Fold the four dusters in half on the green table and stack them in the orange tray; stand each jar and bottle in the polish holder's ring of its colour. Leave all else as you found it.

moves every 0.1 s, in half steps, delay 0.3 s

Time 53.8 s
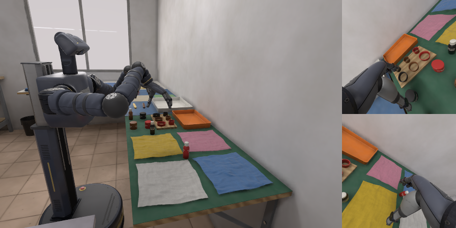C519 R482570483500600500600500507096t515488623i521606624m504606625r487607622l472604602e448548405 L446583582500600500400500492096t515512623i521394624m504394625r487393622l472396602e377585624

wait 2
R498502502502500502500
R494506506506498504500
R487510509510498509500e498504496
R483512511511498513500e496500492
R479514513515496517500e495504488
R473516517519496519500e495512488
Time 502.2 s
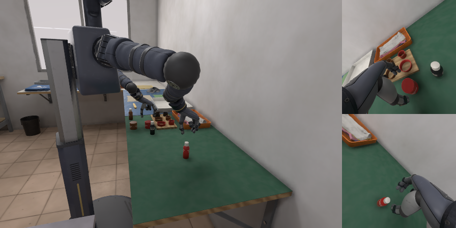C519 R521591451500600500590500543044t515518624i523576625m506577626r490540566l479539560e505511365 L459606546500600500410500457072t515497624i524410625m506410625r490460566l479461559e384533593

L502524501e508506498
L500526500
L502528501
L500532500
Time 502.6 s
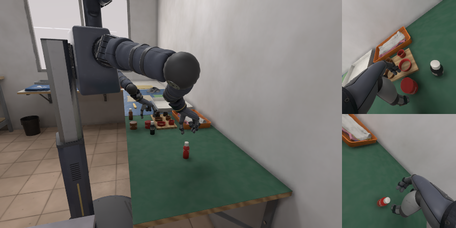C519 R521592451500600500590500543044t515518624i523576625m506577626r490540566l479539560e505511365 L459610546500600500410500457072t515497624i524410625m506410625r490460566l479461559e385534593

L500530500
L500528500
L500524500
L501518498
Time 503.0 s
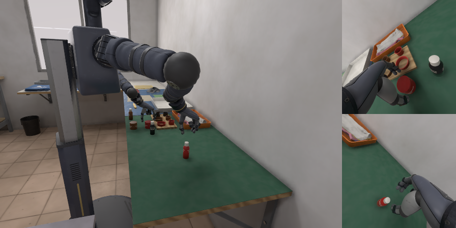C519 R521591451500600500590500543044t515518624i523576625m506577626r490540566l479539560e505511365 L459616546500600500410500457072t515497624i524410625m506410625r490460566l479461559e386537591

L501510498
hold
L499500502
hold
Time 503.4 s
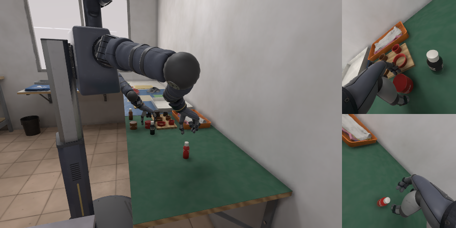C519 R521591451500600500590500543044t515518624i523576625m506577626r490540566l479539560e505511365 L459621546500600500410500457072t515497624i524410625m506410625r490460566l479461559e386539590

Lt500496500i500504500m500504500
Li500505500m500505500
Lt500495500i500505500m500505500
Lt500496500i500505500m500505500
Lt500496500i500505500m500505500
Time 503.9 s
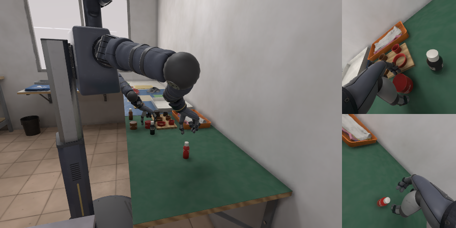C519 R521591451500600500590500543044t515518624i523576625m506577626r490540566l479539560e505511365 L459621546500600500410500457066t515494624i524413625m506413625r490460566l479461559e386539590

Lt500496500i500505500m500505500
Lt500496500i500505500m500505500
Lt500496500i500505500m500505500
Lt500496500i500505500m500505500
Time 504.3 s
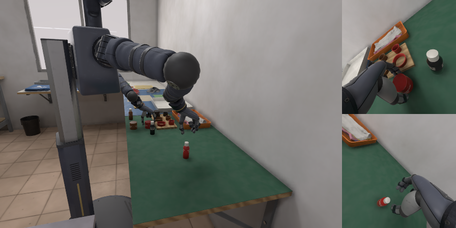C519 R521591451500600500590500543044t515518624i523576625m506577626r490540566l479539560e505511365 L459621546500600500410500457056t515490624i524419625m506419626r490460566l479461559e386539590

Lt500496500i500505500m500505500
Lt500501500i500499500m500505500
Lt500497500i500502500m500502500
Lt501488498i499505499m500504498r500500498l500500498
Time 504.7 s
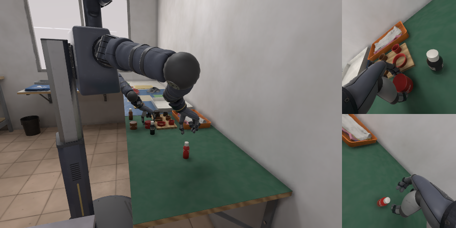C519 R521591451500600500590500543044t515518624i523576625m506577626r490540566l479539560e505511365 L459621546500600500410500457049t515487625i524423625m506424626r490460566l479461559e386539590

Lt501478496i499510498m500508497r500500497l501500497
Lt501476496i499510498m500509497
Li499512498m500511497r500500497l501499497
Lr500500497
Ll500500498
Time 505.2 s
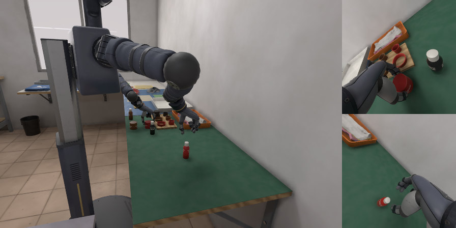C519 R521591451500600500590500543044t515518624i523576625m506577626r490540566l479539560e505511365 L459621546500600500410500457045t515485624i524424625m506425625r490460563l479461557e386539590

Lm500511497r500500497l500500498
L500498500
L500490500r500499497l500499498
L500482500
L500476500
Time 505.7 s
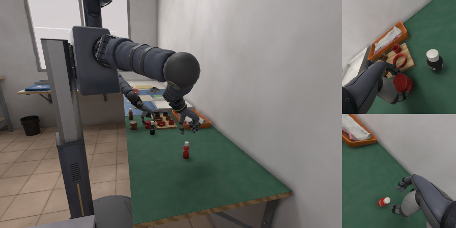C519 R521591451500600500590500543044t515518624i523576625m506577626r490540566l479539560e505511365 L459621546500600500410500457045t515485624i524425625m506426625r490460560l479460554e386539590

L500474500t502477496r500499498l500499498e504486505
L503476499
L506476501
L514476504r499499499
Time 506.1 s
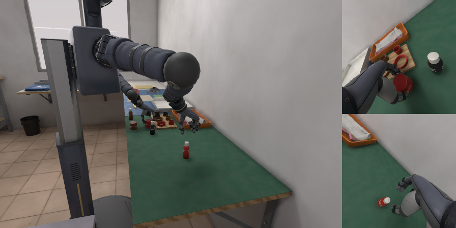C519 R521591451500600500590500543044t515518624i523576625m506577626r490540566l479539560e505511365 L459617546500600500410500457045t515485624i524425625m506426625r490459558l479459552e386537591

L523478504
L535480504
L538484506
L536490505
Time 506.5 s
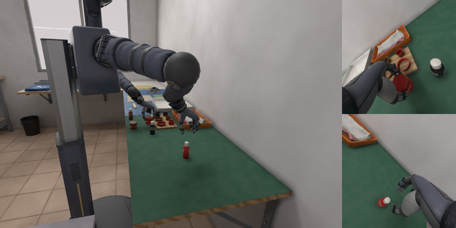C519 R521591451500600500590500543044t515518624i523576625m506577626r490540566l479539560e505511365 L462611547500600500410500457045t515485624i524425625m506426625r490458556l478459551e388535592

L535494507
L535496504e529496499
L534498506
L531500507
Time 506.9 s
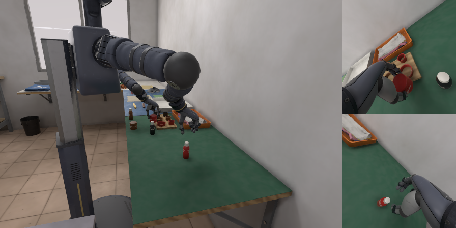C519 R521592451500600500590500543044t515518624i523576625m506577626r490540566l479539560e505511365 L470609548500600500410500457045t515485624i524425625m506426625r490458556l478458551e393535592

L529500506
L526502504
L521506503
L517510503
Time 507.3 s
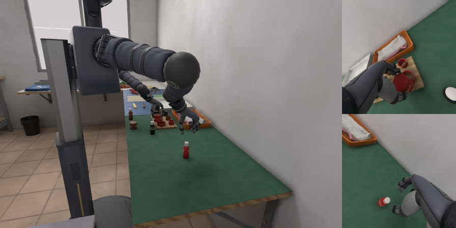C519 R521592451500600500590500543044t515518624i523576625m506577626r490540566l479539560e505511365 L477609550500600500410500457045t515485624i524425625m506426625r490458556l478458551e398535591

L512512503
L508506502
hold
Lt503477496r500499500
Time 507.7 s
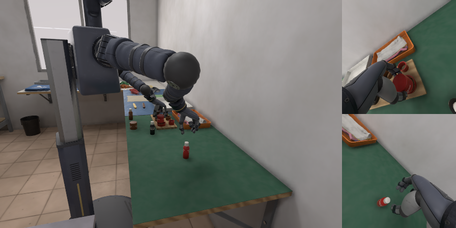C519 R521591451500600500590500543044t515518624i523576625m506577626r490540566l479539560e505511365 L482611550500600500410500457045t515485624i524425625m506426625r490458556l478458551e401536590

hold
L498500499
L500502500
hold
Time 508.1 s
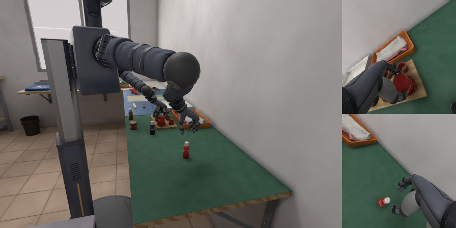C519 R521591451500600500590500543044t515518624i523576625m506577626r490540566l479539560e505511365 L482611551500600500410500457045t516485624i524425625m506426625r490458556l478458551e401536590

L500504500
L500508500
L500510500
L500512500
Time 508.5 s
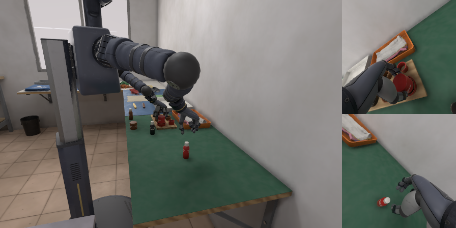C519 R521591451500600500590500543044t515518624i523576625m506577626r490540566l479539560e505511365 L482612551500600500410500457045t516485624i524425625m506426625r490457556l478458551e401536590

L500514500
L500516500
L500516500e507502497
L500512500
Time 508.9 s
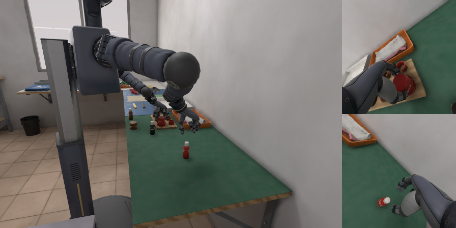C519 R521591451500600500590500543044t515518624i523576625m506577626r490540566l479539560e505511365 L482614551500600500410500457045t516485624i524425625m506426625r490457556l478458551e402538589

L500506500
hold
hold
L500502500t501483497i499509499m500508498
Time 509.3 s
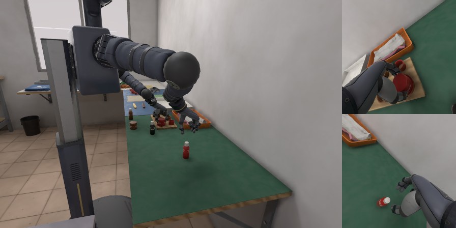C519 R521591451500600500590500543044t515518624i523576625m506577626r490540566l479539560e505511365 L483617551501600500410500457045t516485624i524425625m506426625r490457556l478458551e402538589

Lt500494500i500503500m500503500
L498500499t500501500i500499500m500499500
Lt500502500i500498500m500498500
Lt500503500i500497500m500497500
Lt500504500i500496500m500496500
Lt500509500i500490500m500488500r500500503l500501504
L500498500t500506500r500501504l500501503
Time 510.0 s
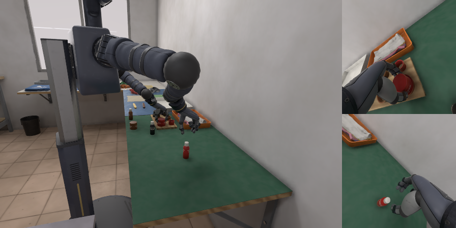C519 R521592451500600500590500543044t515518624i523576625m506577626r490540566l479539560e505511365 L482617551500600500410500457050t515488624i524422625m506424625r490457556l478458551e402538589

L499484502r500503505l501502506
L501470503i499498500m500498500r500502506l500501503
L500468500
L499472497r500500504l500500502
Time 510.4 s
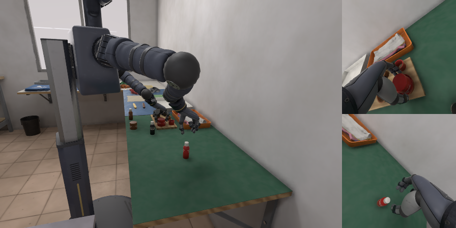C519 R521591451500600500590500543044t515518624i523576625m506577626r490540566l479539560e505511365 L482616550500600500410500457067t515494625i524414626m506413625r490458559l478459554e402538589

L500474500
L500476500
L499478502r500500501l501500502
L499482502
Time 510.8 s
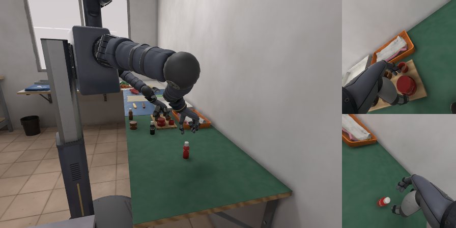C519 R521591451500600500590500543044t515518624i523576625m506577626r490540566l479539560e505511365 L482610551500600500410500457068t515495625i523412626m506412626r490460565l478461557e401535591

hold
L501498498
hold
hold
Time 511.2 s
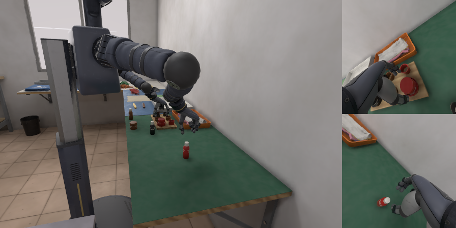C519 R521591451500600500590500543044t515518624i523576625m506577626r490540566l479539560e505511365 L482605551500600500410500457068t515495625i523412626m506412626r490460566l479461559e401533591

hold
hold
L487498499i500499500m500499500
L474496496t500501500e485494505
L464496495e480492507
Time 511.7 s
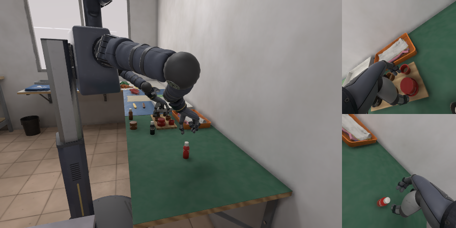C519 R521591451500600500590500543044t515518624i523576625m506577626r490540566l479539560e505511365 L482605551500600500410500457068t515495625i523412626m506412626r490460566l479461559e401533591

L459496494i500498500m500498500
L456496492
L451496492t500501500
L450496491
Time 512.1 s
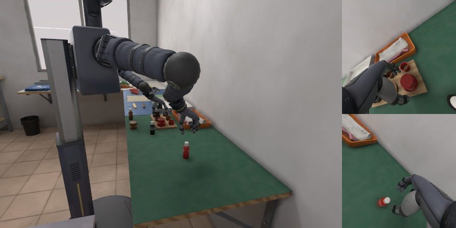C519 R521592451500600500590500543044t515518624i523576625m506577626r490540566l479539560e505511365 L476605550501600500410500457069t515495625i524412626m506411625r490460566l479461559e396532593

L445496490
L443498489
L443500489e466492503
L442500488
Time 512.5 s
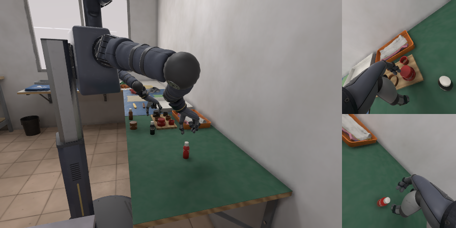C519 R521591451500600500590500543044t515518624i523576625m506577626r490540566l479539560e505511365 L464603548501600500410500457071t515496625i524410626m506410625r490460566l479461559e388532594

L442500488
L441502486
L445500486
L449500488
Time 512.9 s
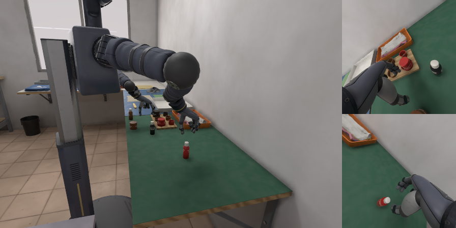C519 R521592451500600500590500543044t515518624i523576625m506577626r490540566l479539560e505511365 L453603545501600500410500457071t515496625i524410626m506410625r490460566l479461559e379530594

L452502490
L460504490
L467508492
L474516494
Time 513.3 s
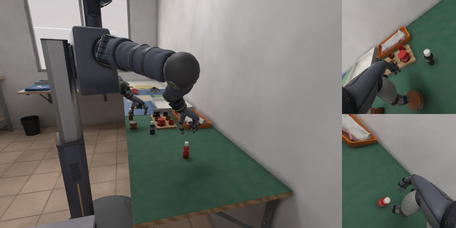C519 R521591451500600500590500543044t515518624i523576625m506577626r490540566l479539560e505511365 L441603542501600500410500457071t515496625i524410626m506410625r490460566l479461559e370530593

L480522495e498504496
L489514498
hold
L498502499
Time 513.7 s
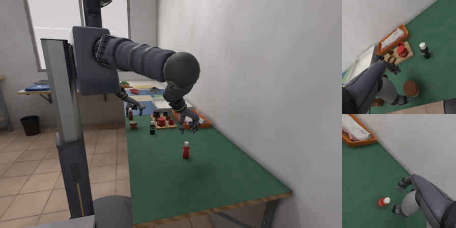C519 R521591451500600500590500543044t515518624i523576625m506577626r490540566l479539560e505511365 L434606541500600500410500457071t515496625i524410626m506410625r490460566l479461559e367530592

hold
hold
L500506500
L502516501
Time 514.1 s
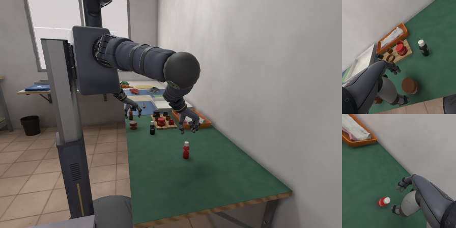C519 R521592451500600500590500543044t515518624i523576625m506577626r490540566l479539560e505511365 L433607541500600500410500457071t515496625i524410626m506410625r490460566l479461559e367530592

L503522499
L501526498
L501528498
L500528500
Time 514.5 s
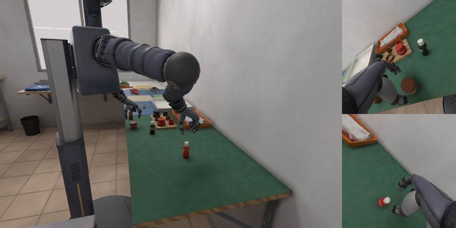C519 R521591451500600500590500543044t515518624i523576625m506577626r490540566l479539560e505511365 L433610541500600500410500457071t515496625i524410626m506410625r490460566l479461559e368531592

L500528500
L501526498
L501524498
L502518501
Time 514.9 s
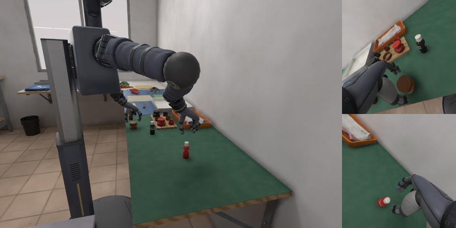C519 R521591451500600500590500543044t515518624i523576625m506577626r490540566l479539560e505511365 L433616540500600500410500457071t515496625i524410626m506410625r490460566l479461559e369535591

L502510501
hold
hold
hold
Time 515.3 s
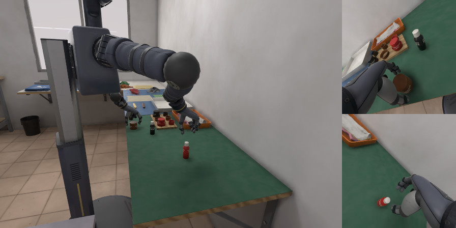C519 R521591451500600500590500543044t515518624i523576625m506577626r490540566l479539560e505511365 L433621540500600500410500457071t515496625i524410626m506410625r490460566l479461559e370537590

Lt500496500i500504500m500505500
hold
Lt500496500i500504500m500505500
Lt500496500i500504500m500505500
Lt499496500i500504500m500505500
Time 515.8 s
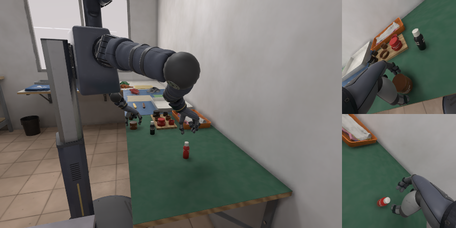C519 R521591451500600500590500543044t515518624i523576625m506577626r490540566l479539560e505511365 L434621540500600500410500457066t515494625i523413626m506413626r490460566l479461559e370537590

Li500504500m500505500
Lt500496500i500504500m500505500
Lt500496500i500505500m500505500
Lt500496500i500505500m500505500
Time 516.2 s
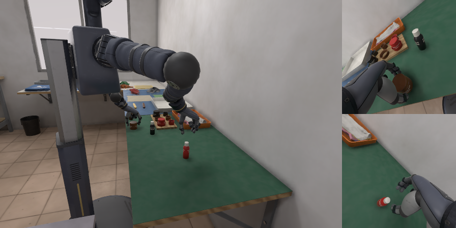C519 R521591451500600500590500543044t515518624i523576625m506577626r490540566l479539560e505511365 L433621540500600500410500457057t515490625i523417626m506419626r490460566l479461559e370537590

Lt500496500i500505500m500505500
Lt500501500i500505500m500501500
Li500505500
Lt500492499i500503499m500504498r500500499
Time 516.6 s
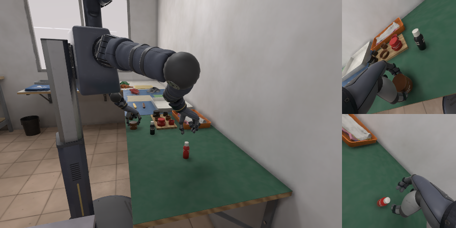C519 R521591451500600500590500543044t515518624i523576625m506577626r490540566l479539560e505511365 L434621540500600500410500457049t515487625i524424626m506424626r490460566l479461559e370537590

Lt501482498i499506499m500508498r500500497l500500497
Lt502475496i499508498m500511497l501500497
Lt502477496i499509498r500500497
Lt502477496i499512498m500512497r500500497l501499498
Ll501500498
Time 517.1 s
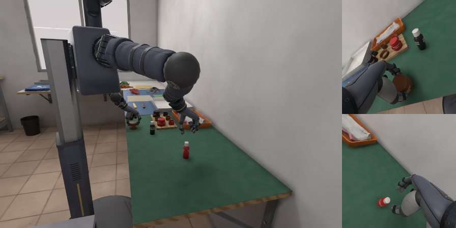C519 R521591451500600500590500543044t515518624i523576625m506577626r490540566l479539560e505511365 L433621540500600500410500457046t515485624i524424625m506425625r490460564l479461557e370537590

Lr500500497l500500498
Li499511498r500500497l500500498
hold
L500492500r500499497l500499498
L500480500e501488505
L502472501e500484507
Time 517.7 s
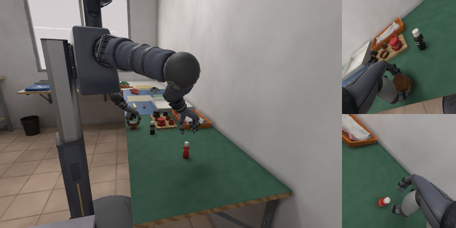C519 R521591451500600500590500543044t515518624i523576625m506577626r490540566l479539560e505511365 L434621540500600500410500457045t515485625i524425625m506426625r490460559l479460554e370537590

L501470503t501477495r500499499l500499498e497484505
L505474508
L509478512
L516480519r499499499
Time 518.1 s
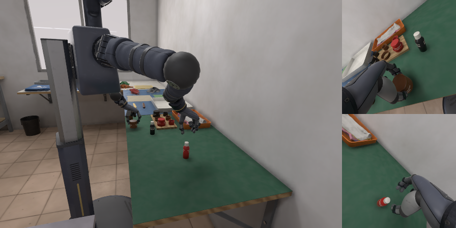C519 R521592451500600500590500543044t515518624i523576625m506577626r490540566l479539560e505511365 L434616540500600500410500457045t515485625i524425625m506426625r490459557l478459552e369534591

L525480529
L530482536
L534486544
L538488546
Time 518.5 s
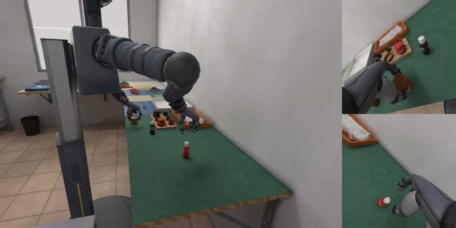C519 R521591451500600500590500543044t515518624i523576625m506577626r490540566l479539560e505511365 L436612544500600500410500457045t515485624i524425625m506425625r490458556l478458551e369530593

L541490545
L543494542
L540496538e519488507
L541498534
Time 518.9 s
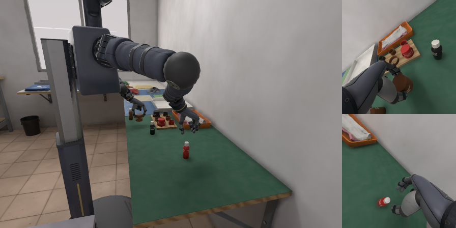C519 R521591451500600500590500543044t515518624i523576625m506577626r490540566l479539560e505511365 L446609555500600500410500457045t515485624i524425625m506425625r490458556l478458551e369526594

L543498530
L543498530
L544498528
L545500527
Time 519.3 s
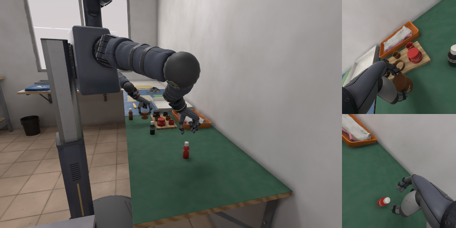C519 R521591451500600500590500543044t515518624i523576625m506577626r490540566l479539560e505511365 L454608562500600499410500457045t515485624i524425625m506425625r490458556l478458551e374524595

L541500525
L541498522
L538498518e531498502
L533502515e529498501
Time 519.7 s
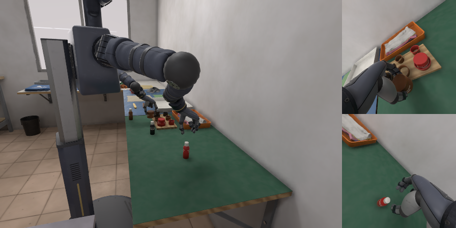C519 R521591451500600500590500543044t515518624i523576625m506577626r490540566l479539560e505511365 L464608568500600499410500457045t515485624i524425625m506425625r490458556l478458551e379525596

L531506511e526504499
L528510512e525508497
L524512510e523506497
L516510505
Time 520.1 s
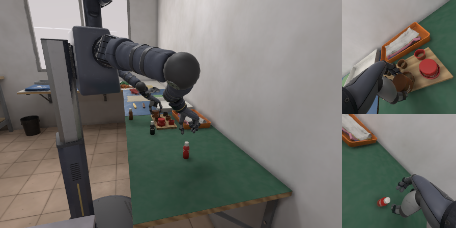C519 R521591451500600500590500543044t515518624i523576625m506577626r490540566l479539560e505511365 L471609572500600499410500457045t515485624i524425625m506425625r490458556l478458551e386525596

L506504501
L500500500
hold
Lt502477496i498511498r500499499
